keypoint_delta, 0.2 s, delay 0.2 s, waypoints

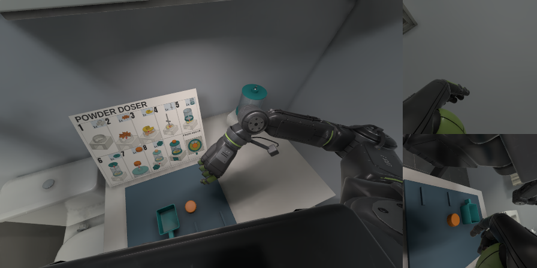R 28 462 194, -33 92 20, -50 1 -87, 51, tips 15 2 124, 15 92 125, 6 43 74, -10 40 66, -21 39 59. L -591 72 130, 40 -17 90, 88 33 -33, 96, tips 15 12 123, 21 -106 124, 4 -106 125, -13 -107 122, -28 -104 102. Base. Head -10 53. Camera 1421, 0 80 60, 100 0 0

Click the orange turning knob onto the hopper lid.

R457533441469501471515500463t500499500i500500500m500500500r500500500l500500500 L500500500 B500500500
